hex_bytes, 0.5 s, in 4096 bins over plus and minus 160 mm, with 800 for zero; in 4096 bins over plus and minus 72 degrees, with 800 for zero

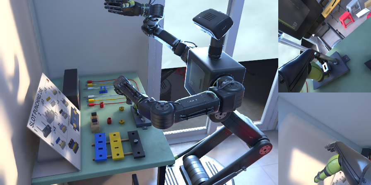R -116 251 1210, -72 -17 -67, -68 -2 73, 96, tips 15 -12 123, 21 106 124, 4 106 125, -13 107 122, -28 104 102. L 15 771 1049, -4 99 14, -97 -1 -23, 25, tips 15 -26 124, 24 -66 126, 6 -67 125, -10 -42 56, -22 -41 51. Camera 815, 0 52 85, 100 0 0

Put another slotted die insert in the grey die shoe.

80080080080080080000080080080080080080080080080080080080080080080080A80281C800800800E3B80285F8188027D480C7FA7DA80D800800800800800800
